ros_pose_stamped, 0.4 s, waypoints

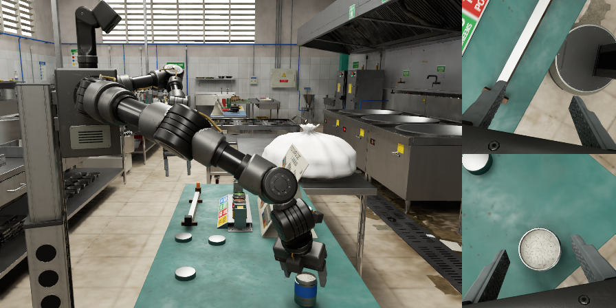R 518 -669 72, 38 33 -86, 65 -76 -1, 78. L 377 134 153, -2 -26 -97, -100 6 0, 80. Base. Camera 57 -1423 543, 33 92 -19, 94 -34 0
right_pose: {position: {x: 0.5180, y: -0.6692, z: 0.0715}, orientation: {x: -0.905, y: -0.335, z: -0.244, w: 0.093}}
right_gripper: {position: 0.0781}
left_pose: {position: {x: 0.3769, y: 0.1340, z: 0.1525}, orientation: {x: 0.680, y: -0.722, z: 0.089, w: 0.094}}
left_gripper: {position: 0.0800}
base: {forward: 0.0000, left: 0.0000, turn_left: 0.000}

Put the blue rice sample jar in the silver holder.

right_pose: {position: {x: 0.5247, y: -0.6647, z: 0.0427}, orientation: {x: -0.905, y: -0.337, z: -0.245, w: 0.089}}
right_gripper: {position: 0.0381}
left_pose: {position: {x: 0.3769, y: 0.1341, z: 0.1525}, orientation: {x: 0.680, y: -0.722, z: 0.089, w: 0.094}}
